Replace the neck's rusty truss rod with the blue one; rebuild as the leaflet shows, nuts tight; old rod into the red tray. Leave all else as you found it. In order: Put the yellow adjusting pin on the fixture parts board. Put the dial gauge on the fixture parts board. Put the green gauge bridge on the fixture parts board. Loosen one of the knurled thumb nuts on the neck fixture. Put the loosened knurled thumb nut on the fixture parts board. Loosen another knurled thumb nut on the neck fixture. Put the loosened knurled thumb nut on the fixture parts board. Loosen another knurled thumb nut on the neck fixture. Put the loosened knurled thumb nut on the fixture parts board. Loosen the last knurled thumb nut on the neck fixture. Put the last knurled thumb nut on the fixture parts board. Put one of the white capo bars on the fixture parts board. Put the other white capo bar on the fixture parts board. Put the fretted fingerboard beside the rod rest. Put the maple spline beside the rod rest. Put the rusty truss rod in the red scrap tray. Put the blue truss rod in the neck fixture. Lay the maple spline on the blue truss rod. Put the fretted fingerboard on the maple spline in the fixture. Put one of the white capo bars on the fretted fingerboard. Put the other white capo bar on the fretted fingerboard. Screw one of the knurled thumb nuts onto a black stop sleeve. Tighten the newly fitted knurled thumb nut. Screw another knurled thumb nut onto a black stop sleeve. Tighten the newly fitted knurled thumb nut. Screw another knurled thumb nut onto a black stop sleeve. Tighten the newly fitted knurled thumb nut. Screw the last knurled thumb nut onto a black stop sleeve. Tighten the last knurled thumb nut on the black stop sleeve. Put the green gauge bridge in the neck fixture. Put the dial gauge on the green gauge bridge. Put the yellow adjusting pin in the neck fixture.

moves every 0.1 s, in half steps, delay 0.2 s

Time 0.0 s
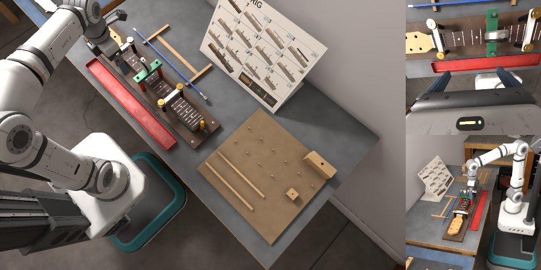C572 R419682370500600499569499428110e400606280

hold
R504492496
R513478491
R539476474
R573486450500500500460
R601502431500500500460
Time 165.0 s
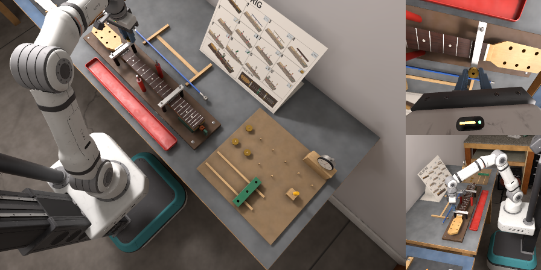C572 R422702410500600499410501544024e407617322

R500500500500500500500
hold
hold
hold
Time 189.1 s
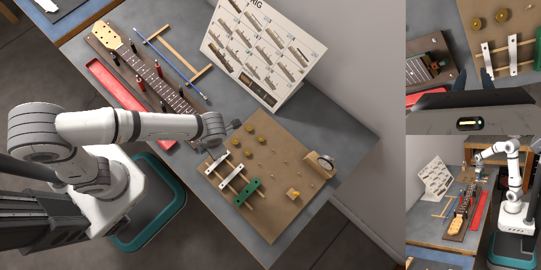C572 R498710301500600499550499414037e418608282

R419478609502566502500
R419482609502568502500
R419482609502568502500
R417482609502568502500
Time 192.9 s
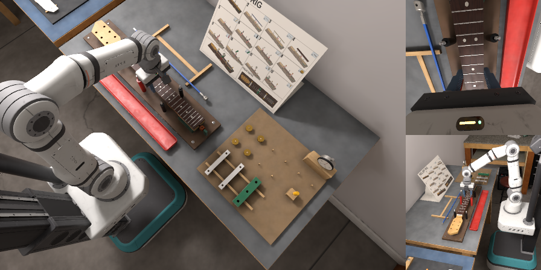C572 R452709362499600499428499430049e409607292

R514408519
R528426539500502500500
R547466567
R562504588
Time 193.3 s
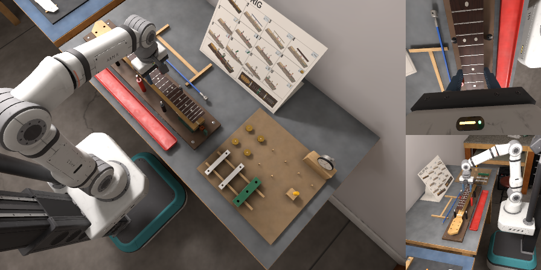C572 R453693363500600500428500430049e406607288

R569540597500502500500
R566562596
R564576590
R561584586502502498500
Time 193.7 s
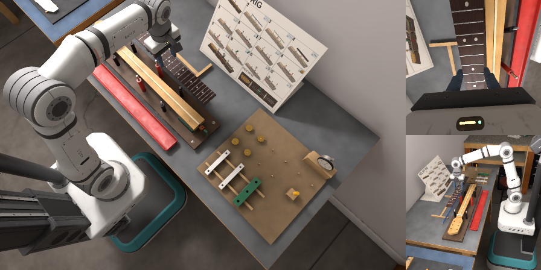C572 R464692380499600499427499431049e416611304

R554586575
R543582562
R528564539
R514544521
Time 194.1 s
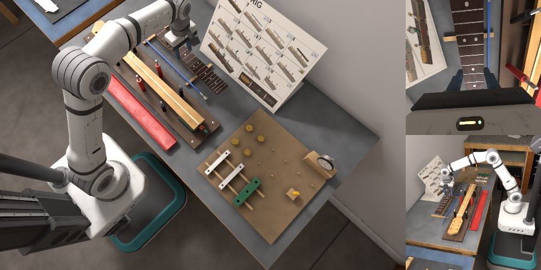C572 R476709397499600499426499432049e429622323

R505520506
hold
hold
hold
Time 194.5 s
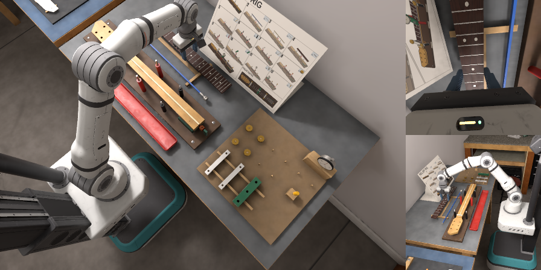C572 R480719403500600499426500432049e433627329

R500500500
hold
R500504500
R500510500
R500514500
R498514500
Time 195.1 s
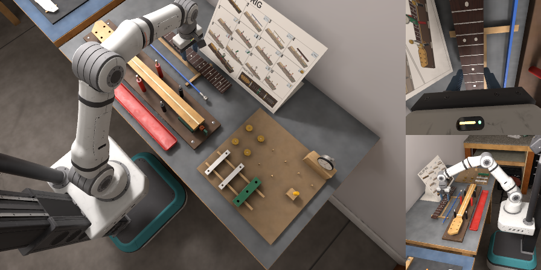C572 R480719403500600500426500432049e433627329

R498508500
R500504500500500500512
hold
R500498500
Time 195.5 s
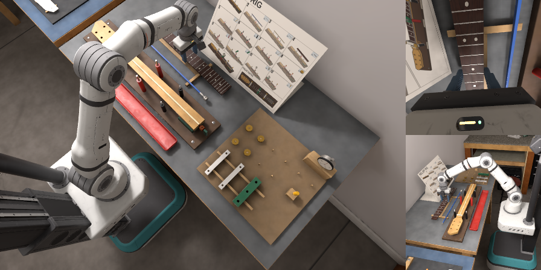C572 R480722403500600500426500432049e433628330

hold
hold
hold
R500484498
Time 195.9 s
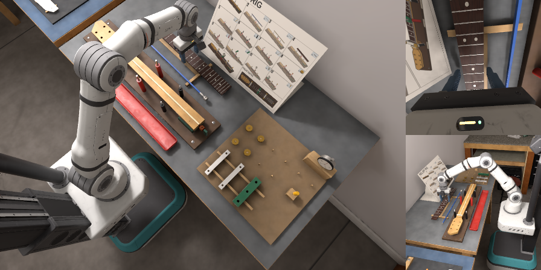C572 R480722403500600500426500432061e434628330

R495464492
R479440472
R460426446500500500460
R443420422500498500500
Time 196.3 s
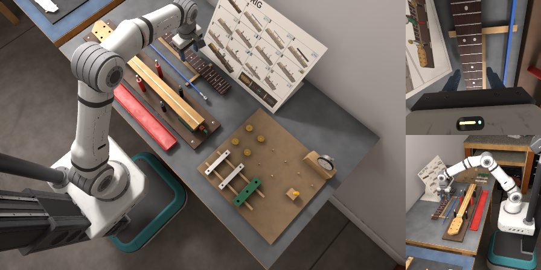C572 R479717402500600500426500432061e433627329

R434430406
R425452397
R420474392498498500500
R423498396
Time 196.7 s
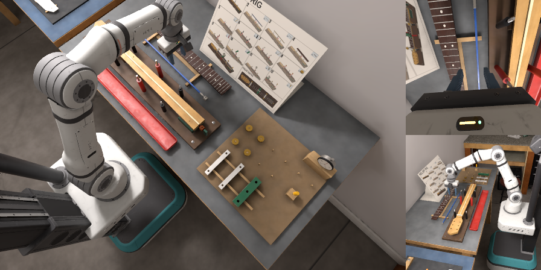C572 R468703386500600500427500432044e422616313

R432518407498498502500
R453530437
R474530465
R491520487
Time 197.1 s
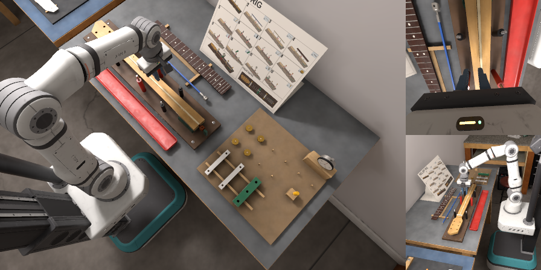C572 R453703365500600500428500431021e410608294

hold
hold
hold
R500506500
R500512500
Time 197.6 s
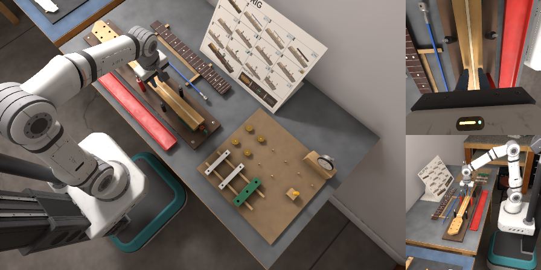C572 R451706363500600499428499431021e408607291

R500516500
R500514500
R500512500
R500508500
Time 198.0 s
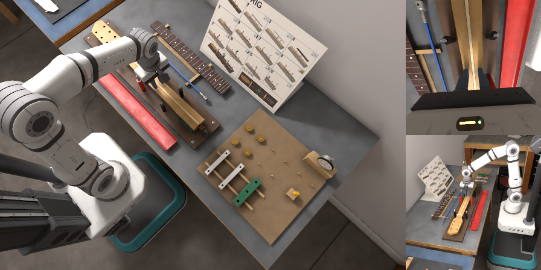C572 R451709363500600499428499431021e408607292

R500504500
hold
R500500500500500500479
hold
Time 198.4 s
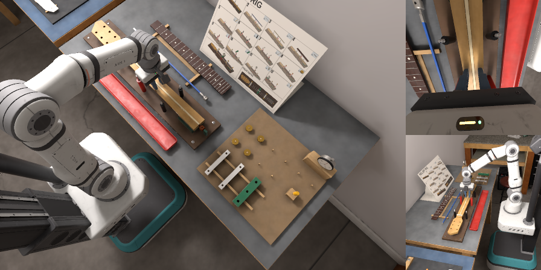C572 R451710363500600499428499431021e409608293

R500502500
hold
hold
hold
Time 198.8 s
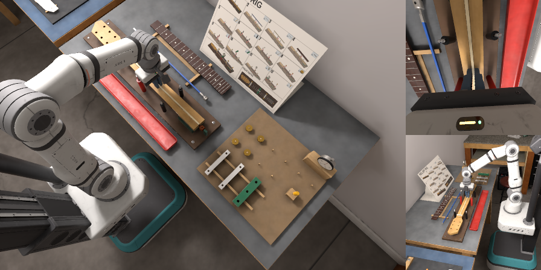C572 R451710363500600499428499431005e409608293

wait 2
R500486500
R500464500
R500430502
R503406508
R515408527
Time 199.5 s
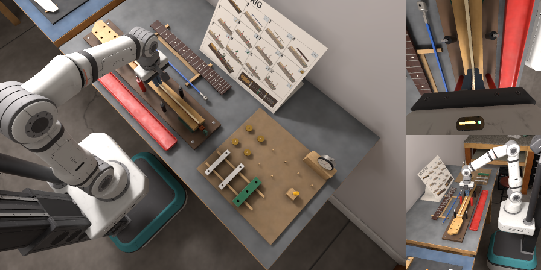C572 R451705363500600499428499431005e408607291

R527432549
R542484578500502500500
R552530593
R554572595500502500500
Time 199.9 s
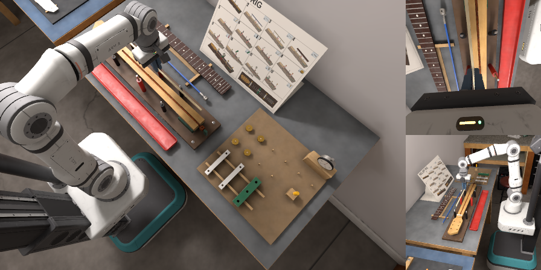C572 R455689370500600499428499431005e408607291

R549594585
R540602572502502500500
R532598559
R520576540
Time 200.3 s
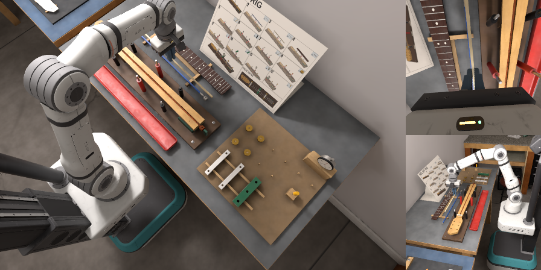C572 R465704388499600499427498432005e419614310

R510552521
R503524506
hold
R500502500
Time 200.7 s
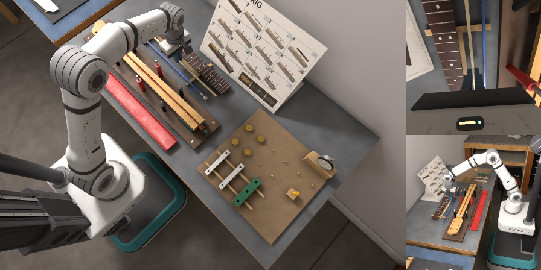C572 R469717395499600499426499432005e426620322

hold
hold
hold
R500506498
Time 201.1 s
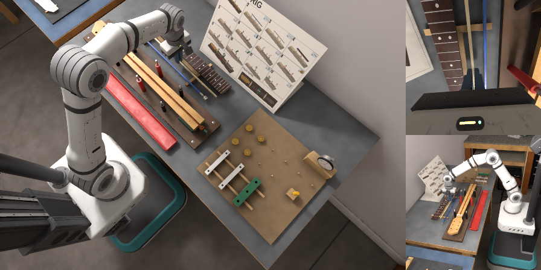C572 R469718395499600500426499432005e426621322

R500512498
R500514500
R500514500
R500510500
R500504500500502498512
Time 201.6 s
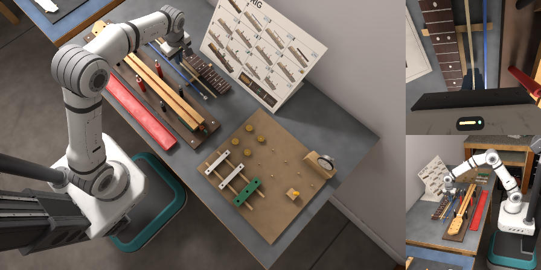C572 R469720395499600500426499432005e427621323

hold
R500498500500500500500
hold
hold
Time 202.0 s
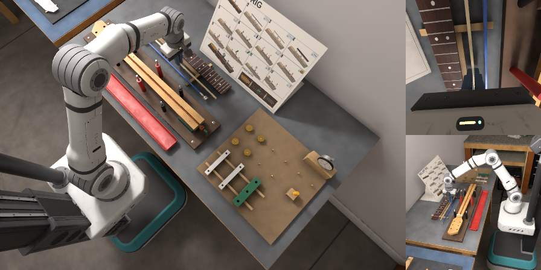C572 R469721395500600499426500433007e427621323

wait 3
R500484498
R503466492
R512446463
R523436429500500500513
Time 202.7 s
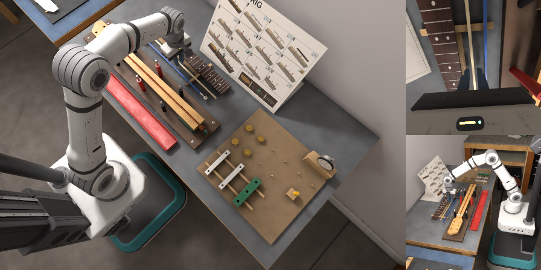C572 R469720395500600499426499433017e426621323

R530432400
R534438386500498500500
R537452375
R541464371
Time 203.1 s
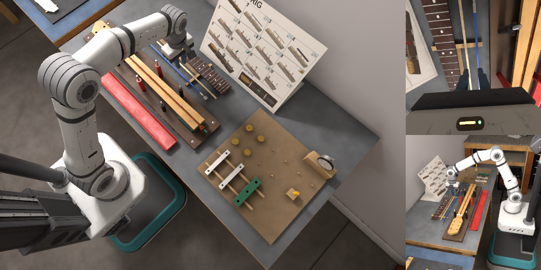C572 R473708383500600500426500433026e424615311

R540480369498498500500
R542492367
R542504365
R542510367
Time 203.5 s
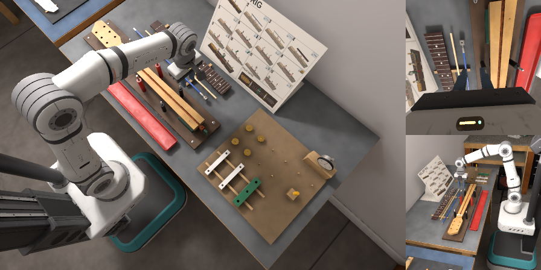C572 R481700357500600500427500432030e419610296

R539518375498498498500
R537522390
R524526423
R513528456
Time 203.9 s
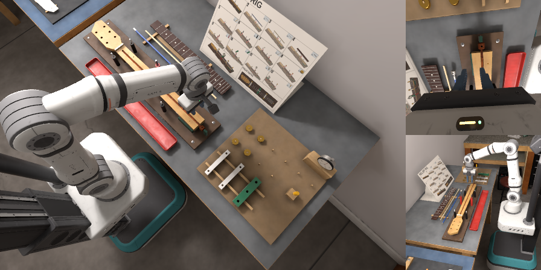C572 R489702330499600500428500431030e415608286

R506520483
hold
hold
hold
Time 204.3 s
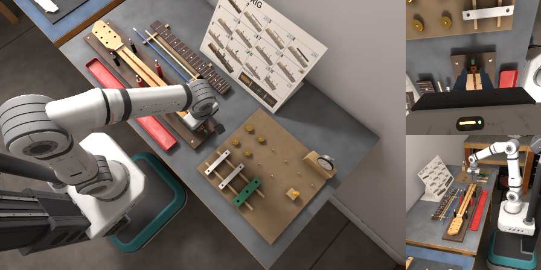C572 R493707319500600500428500431030e416608285

R500512500
R498524500
R498532500
R500528500
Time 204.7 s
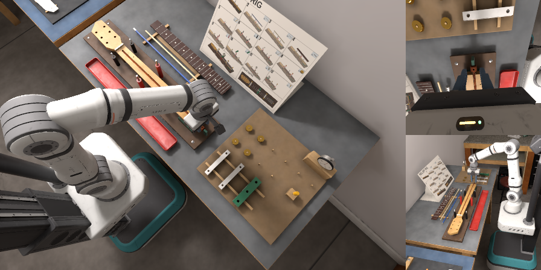C572 R493707319500600500428500431030e417608285

R500520500
R500510500
R500504500
hold
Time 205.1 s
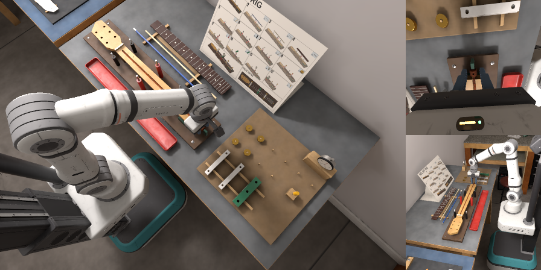C572 R493713319500600499428499431030e419608286

hold
R500500500500500500470
hold
hold
hold
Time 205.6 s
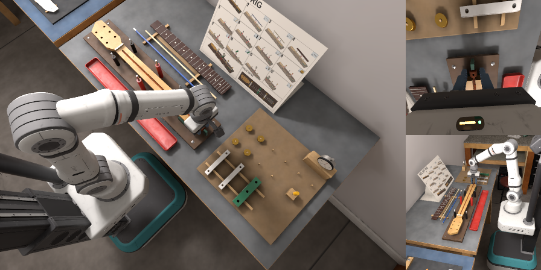C572 R493714319500600499428500431030e419608286

hold
hold
hold
hold
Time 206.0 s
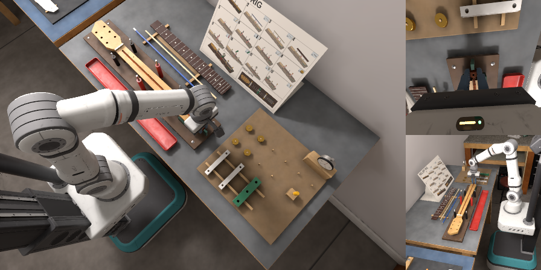C572 R493714319500600499428499431016e419608286

R500486500
R500466500
R498438500
R498420500502500502500
R500428500
R500450500
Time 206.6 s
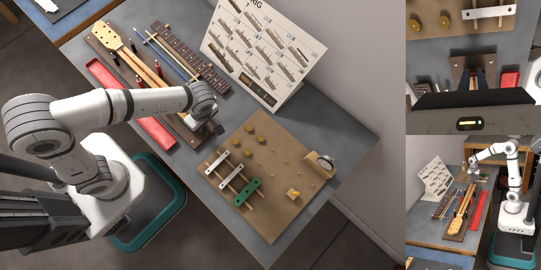C572 R493707319500600499428500431016e416608285

R500476500
hold
hold
hold
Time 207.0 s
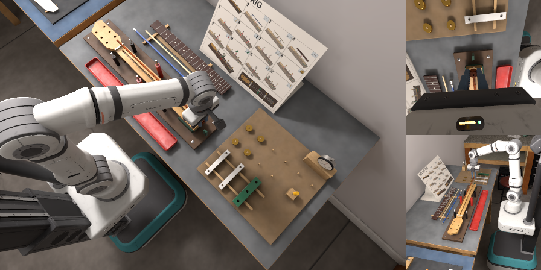C572 R493696319500600500428500431016e413607283

R500484500
R498466500
R488444497502500502500
R473434495502500504500
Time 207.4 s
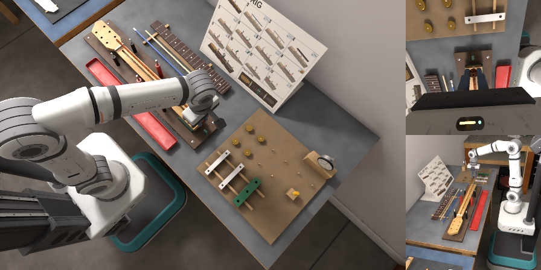C572 R493694319500600500428500431016e412607283

R446450488502500504500
R424480482502500504500
R413510479504500504500
R415530479505500506500
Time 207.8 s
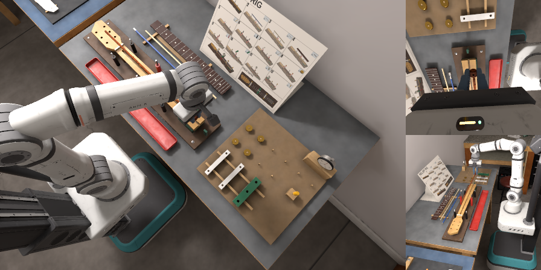C572 R485684318499600501428499431016e405606280

R426552482505500506500
R436566485
R448576487502500504500
R459582490502500504500
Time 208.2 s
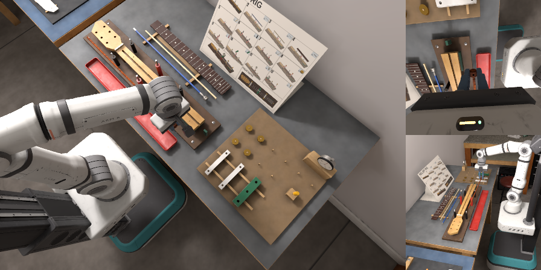C572 R469692313497600503428500431016e391606273

R469586493
R473584495502500504500
R483568496
R494546499
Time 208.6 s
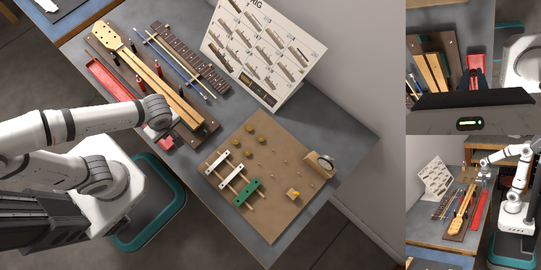C572 R461709311496600503428499431016e389607272

R498522500
hold
R500500500502500500500
hold
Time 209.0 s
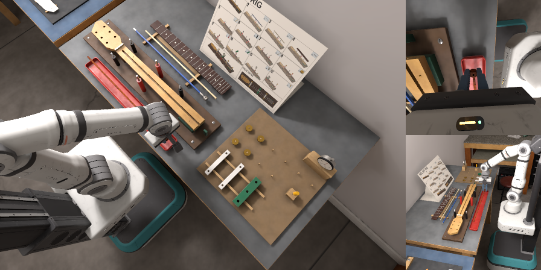C572 R459718311495600504428499431016e394606274

hold
R500502500
R500506500500500500500
R498512500498500498500
R498518502496500496500
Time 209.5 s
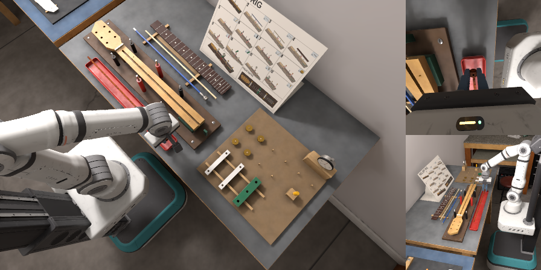C572 R459718311495600504428499431016e394606274

R498520500496500496500
R500520500496500496500
R500516500498500496500
R500510500
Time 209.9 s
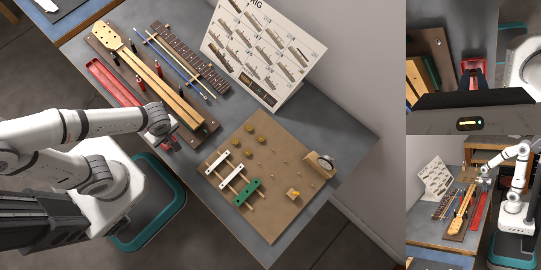C572 R459721311498600501428499431016e395606275

R500504500500500500500
R500502500500500500510
R500500500500500500507
hold
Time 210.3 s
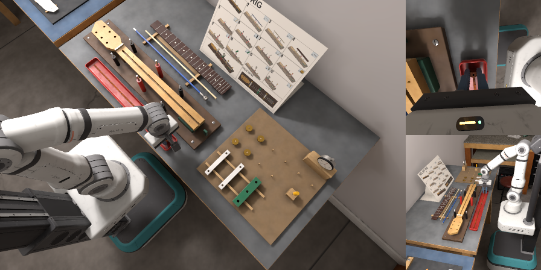C572 R459724311500600499428499431016e397606275

hold
hold
hold
hold
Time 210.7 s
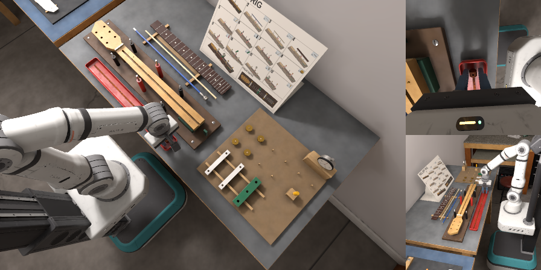C572 R459724311500600499428500431023e397606275

hold
R500486500
R500468504
R500446518
R498430538
R497422569
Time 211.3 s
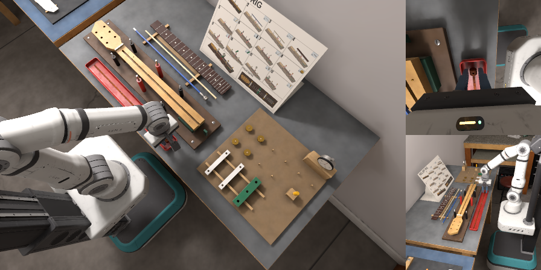C572 R459721311500600499428500431023e395606274

R496424595
R498432611
R496440617500502502500
R495450623
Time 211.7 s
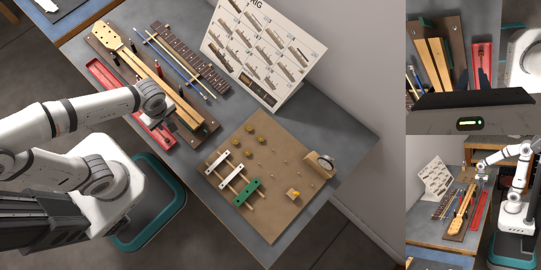C572 R459706324501600499428500431023e393606272

R495460627
R496468629
R496474631
R496478631502502502500
